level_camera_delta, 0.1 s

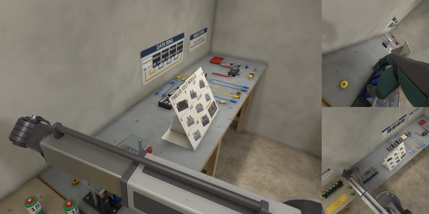R -327 574 561, 8 100 2, 39 -5 92, 44, tips 15 18 122, 24 77 123, 6 77 123, -8 32 78, -18 32 70. Base. Camera 762, 0 55 83, 100 0 0

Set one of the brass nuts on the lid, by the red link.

R478541498500522507501t499500501i500500500m500500500r500500500l500500500 B500500500
